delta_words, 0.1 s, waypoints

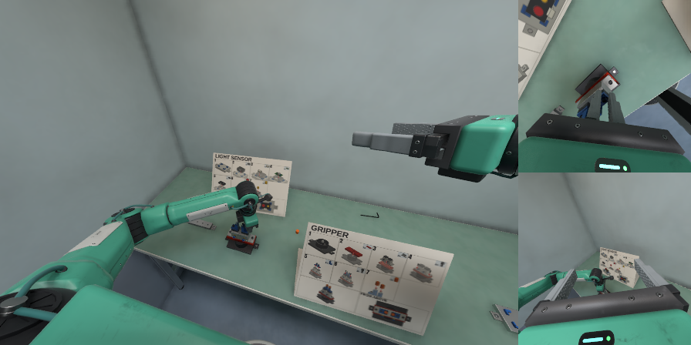R 201 130 255, -51 32 80, 86 11 51, 110. L -44 645 411, -1 100 0, 33 1 -94, 14. Base. Head 15 40. Camera 1637, 0 64 77, 100 0 0

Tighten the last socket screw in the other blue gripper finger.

R right 0 L near 6 cw 42 close 14 B500500500
